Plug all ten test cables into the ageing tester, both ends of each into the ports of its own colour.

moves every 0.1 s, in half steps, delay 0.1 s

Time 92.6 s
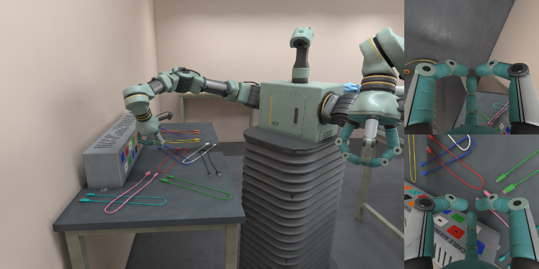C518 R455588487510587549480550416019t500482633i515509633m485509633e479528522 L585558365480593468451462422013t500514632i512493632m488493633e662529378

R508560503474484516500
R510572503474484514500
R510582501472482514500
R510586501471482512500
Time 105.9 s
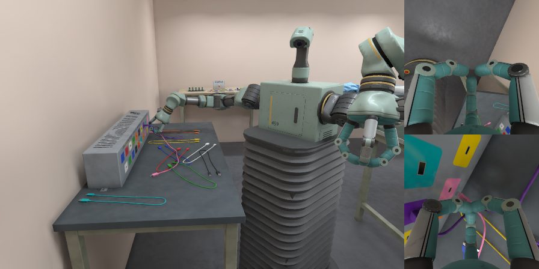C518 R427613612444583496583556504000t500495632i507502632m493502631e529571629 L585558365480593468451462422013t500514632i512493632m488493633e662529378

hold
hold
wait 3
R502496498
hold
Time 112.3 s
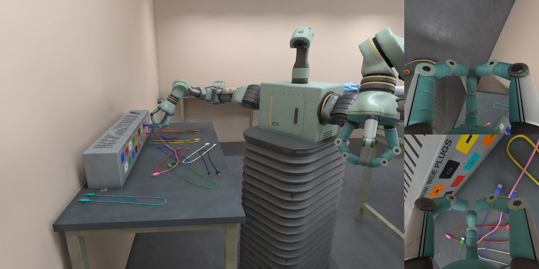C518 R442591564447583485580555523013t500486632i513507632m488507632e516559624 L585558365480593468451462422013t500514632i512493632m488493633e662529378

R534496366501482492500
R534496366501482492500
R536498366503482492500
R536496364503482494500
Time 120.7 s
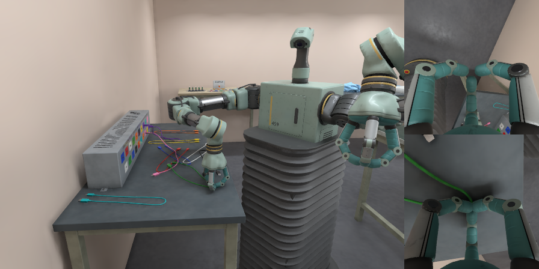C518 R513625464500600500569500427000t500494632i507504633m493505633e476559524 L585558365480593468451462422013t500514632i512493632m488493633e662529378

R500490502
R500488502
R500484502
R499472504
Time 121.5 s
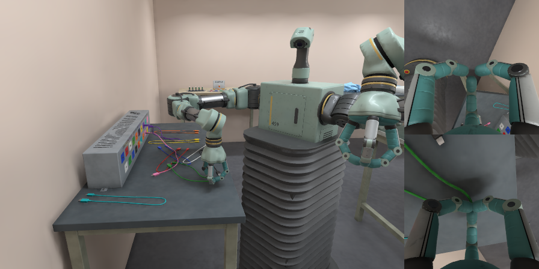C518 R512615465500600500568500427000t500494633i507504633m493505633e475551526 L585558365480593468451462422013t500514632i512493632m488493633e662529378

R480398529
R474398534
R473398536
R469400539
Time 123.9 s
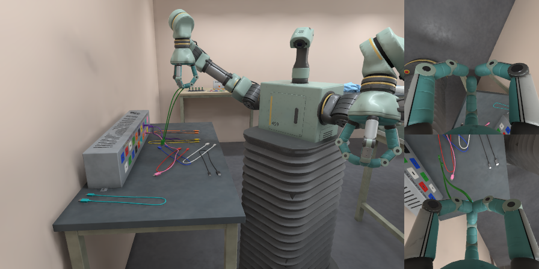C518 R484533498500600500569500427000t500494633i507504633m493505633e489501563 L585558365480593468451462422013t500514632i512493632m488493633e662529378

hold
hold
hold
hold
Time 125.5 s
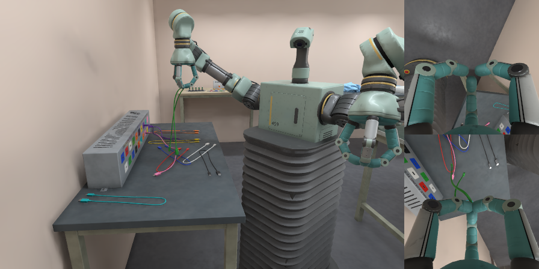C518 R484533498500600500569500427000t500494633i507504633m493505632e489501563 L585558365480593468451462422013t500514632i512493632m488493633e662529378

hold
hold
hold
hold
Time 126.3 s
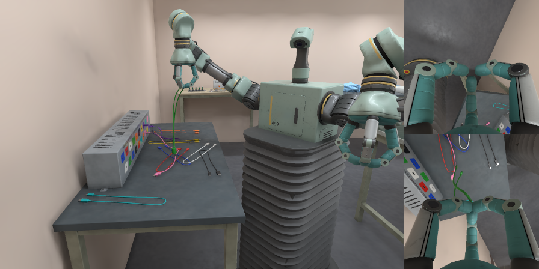C518 R484533498500600500569500427000t500494633i507504633m493505632e489501563 L585558365480593468451462422013t500514632i512493632m488493633e662529378

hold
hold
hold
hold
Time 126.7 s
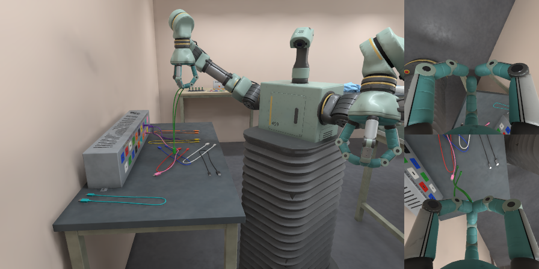C518 R484533498500600500569500427000t500494633i507504633m493505632e489501563 L585558365480593468451462422013t500514632i512493632m488493633e662529378

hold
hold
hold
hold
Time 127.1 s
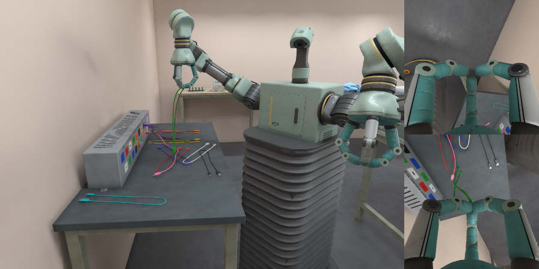C518 R484533498500600500569500427000t500494633i507504633m493505632e489501563 L585558365480593468451462422013t500514632i512493632m488493633e662529378

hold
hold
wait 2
R487502494
R470508484
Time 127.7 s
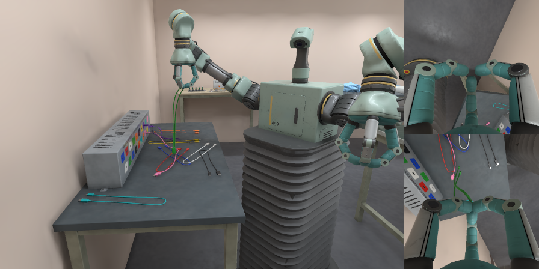C518 R484533498500600500569500427000t500494633i507504633m493505632e489501563 L585558365480593468451462422013t500514632i512493632m488493633e662529378

R449514471
R438518464500498500500
R432518459
R430520459
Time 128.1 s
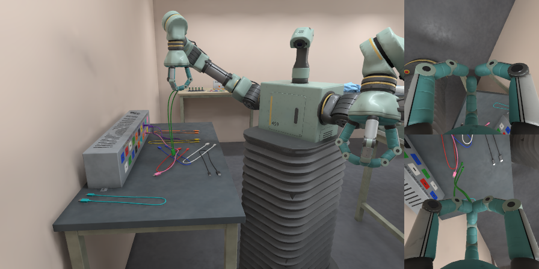C518 R477535494501600500569499427000t500494633i507504633m493505632e488502559 L585558365480593468451462422013t500514632i512493632m488493633e662529378

R437518464500498502500
R449518469
R483524466
R519536461
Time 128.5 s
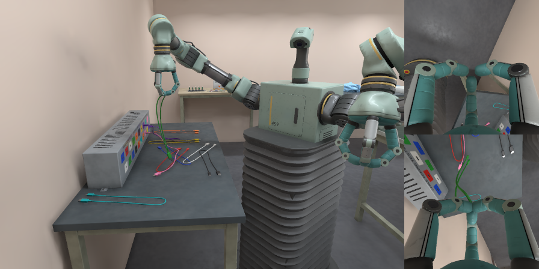C518 R465539486500600500570500428000t500494633i507504633m493505632e486503549 L585558365480593468451462422013t500514632i512493632m488493633e662529378

R548550455
R564558449
R569562446
R571564444
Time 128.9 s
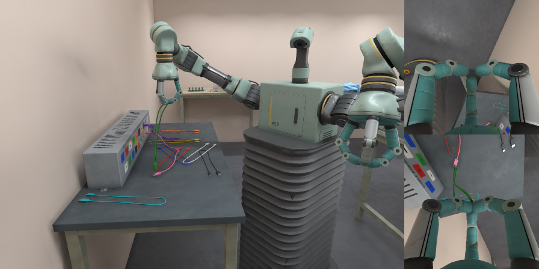C518 R471547479500600500570500428000t500494633i507504633m493505632e484508545 L585558365480593468451462422013t500514632i512493632m488493633e662529378

R571564444
R571566444
R571566446
R569568446
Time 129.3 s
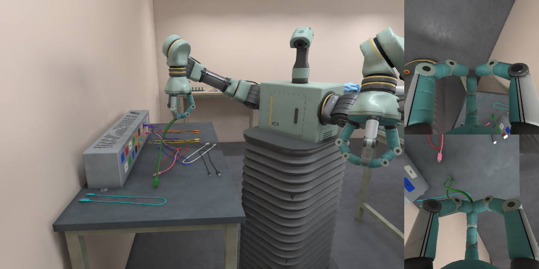C518 R485560467499600500570501428000t500494633i507504633m493505632e480516535 L585558365480593468451462422013t500514632i512493632m488493633e662529378

R567570446
R565572447
R566574449
R564576451
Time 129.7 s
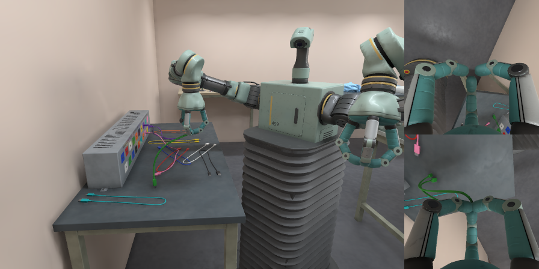C518 R496572457500600500570501428000t500494633i507504633m493505632e480525524 L585558365480593468451462422013t500514632i512493632m488493633e662529378

R562578451
R560578453
R560578453
R560580453
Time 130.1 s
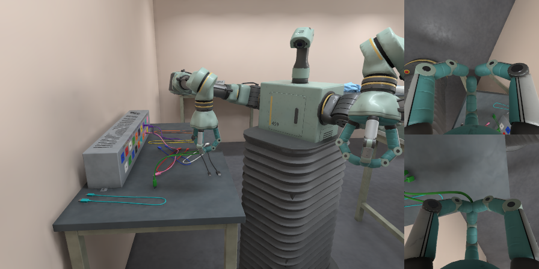C518 R507586449500600500570501428000t500494633i507504633m493505632e481534512 L585558365480593468451462422013t500514632i512493632m488493633e662529378

R560580453
R560582451
R560580453
R560580453
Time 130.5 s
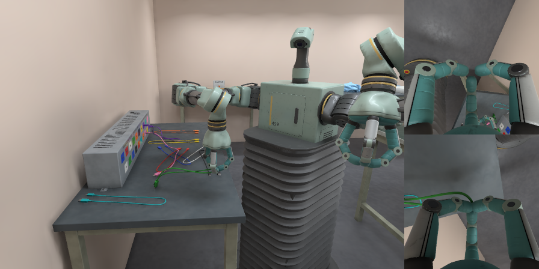C518 R515598441500600500570500428000t500494633i507504633m493505632e484541504 L585558365480593468451462422013t500514632i512493632m488493633e662529378

R558578454
R558578454
R555572458
R549562463
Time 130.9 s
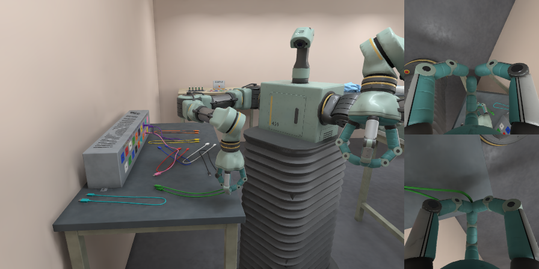C518 R526613432500600501570500428000t500494633i507504633m493505632e491552493 L585558365480593468451462422013t500514632i512493632m488493633e662529378

R538548470
R527534478t500518484
R517518490t500512489i482490483m518489483
R508506497t500500496i496497494m504497494
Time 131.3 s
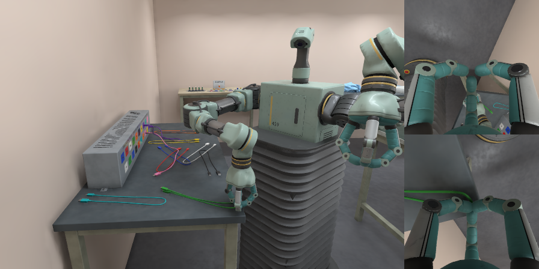C518 R533623426500600500570500428000t500494633i507504633m493505633e497559486 L585558365480593468451462422013t500514632i512493632m488493633e662529378

Rt500490500i506504499m494503499
Rt500489500i508505500m492505500
Rt500490502i508506502m491506502
Rt500496501i505503502m495503502
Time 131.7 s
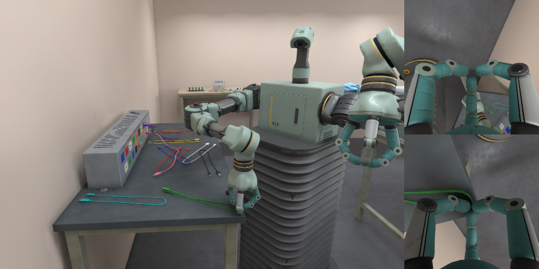C518 R534624425500600500570500428009t500486632i511506631m490506631e497559485 L585558365480593468451462422013t500514632i512493632m488493633e662529378

Ri501501501
Rt500501500
Rm501500500
R500496502
R500490502
R500480502t500503500i498498500m502498500
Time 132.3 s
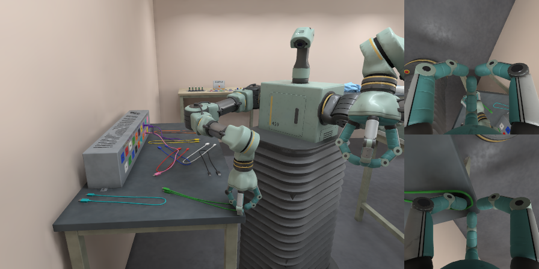C518 R534623425500600500570500428018t500483633i515509633m485509633e497559486 L585558365480593468451462422013t500514632i512493632m488493633e662529378

R500468502t500505497i494496496m506496496
R501458504t500502500i498499500m502499500
R501452504t500505497i492496495m508496495
R501450504t500499502i501501502m498501502
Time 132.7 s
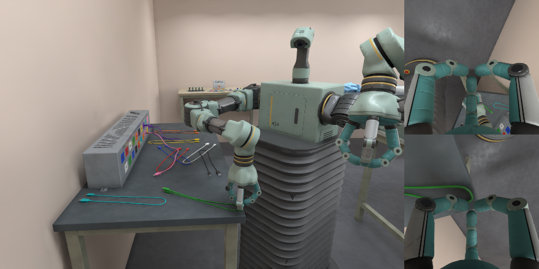C518 R534618425500600500570500428010t500486632i511506631m489507631e497557485 L585558365480593468451462422013t500514632i512493632m488493633e662529378

R500438502t500499501i502501501
R500430502m496502503
R500442502
hold
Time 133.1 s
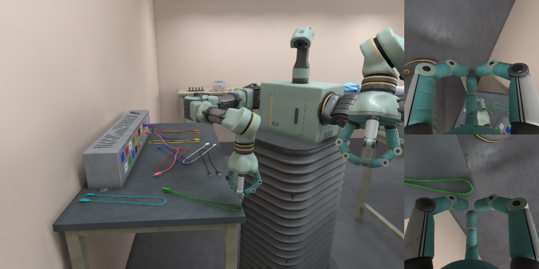C518 R534607425500600500570500428012t500486633i512507632m488507633e497548485 L585558365480593468451462422013t500514632i512493632m488493633e662529378

hold
hold
hold
R486494518500492502500
R468490535503482504500
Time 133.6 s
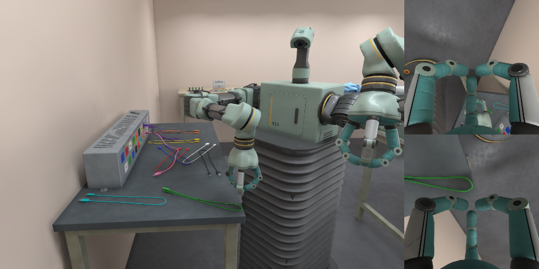C518 R534606425500600500570500428013t500486633i513507632m488507633e497547485 L585558365480593468451462422013t500514632i512493632m488493633e662529378

R447486554507470507500
R432484566510462511500
R424482575510458513500
R420482580508456513500
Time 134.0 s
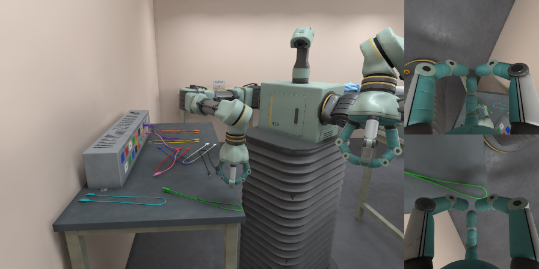C518 R525604434495600503581506442013t500486633i513507632m488507633e492543491 L585558365480593468451462422013t500514632i512493632m488493633e662529378

R417482582508454515500
R417480584506454515500
R417480584506454515500
R417480586504454516500
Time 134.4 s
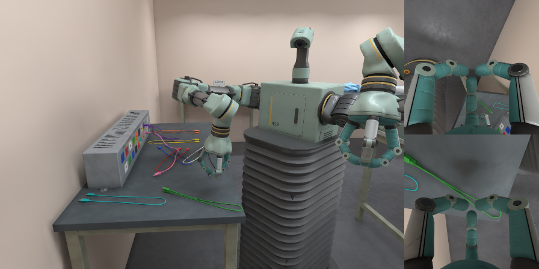C518 R510601448485599505593515466013t500486633i513507632m488507633e485536504 L585558365480593468451462422013t500514632i512493632m488493633e662529378

R415482585504454516500
R415480586502454516500
R415480585502454516500
R417480586500454516500
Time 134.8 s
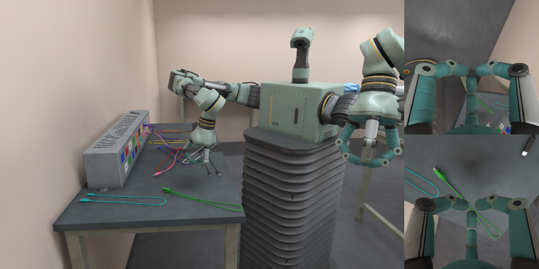C518 R495598462475597501597525493013t500486633i513507632m488507633e479529521 L585558365480593468451462422013t500514632i512493632m488493633e662529378

R417482586500454516500
R417482586498454516500
R415482586496454517500
R417484586496454517500
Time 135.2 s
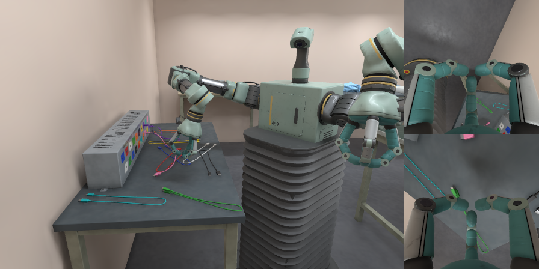C518 R478595478466594491591535522013t500486633i513507632m488507633e476526549 L585558365480593468451462422013t500514632i512493632m488493633e662529378

R417494586494456517500
R418508582494456517500e517532639
R429538572494454515500e519550625
R445566558492454515500e520560602
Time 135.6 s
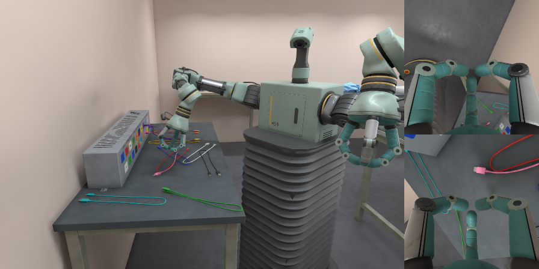C518 R464596491462590478578544544013t500486633i513507632m488507633e479531573 L585558365480593468451462422013t500514632i512493632m488493633e662529378

R467584539492454513500e517568578
R483584521489456512500
R495572509491464509500
R499560504493474507500
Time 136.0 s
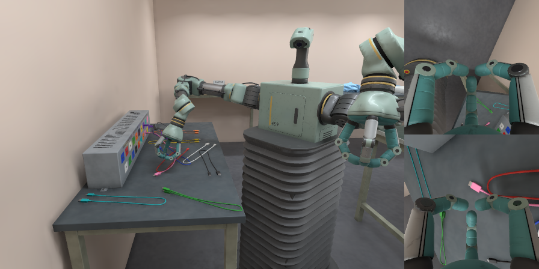C518 R460609496463586465563551558013t500486633i513507632m488507633e481540583 L585558365480593468451462422013t500514632i512493632m488493633e662529378

R503536504
R502518502
R502502502
hold
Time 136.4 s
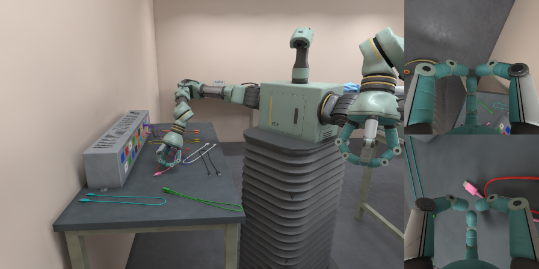C518 R460615496464584460557554562013t500486633i513507632m488507633e482545587 L585558365480593468451462422013t500514632i512493632m488493633e662529378

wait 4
R502498500
hold
hold
hold
R490506497500498500500
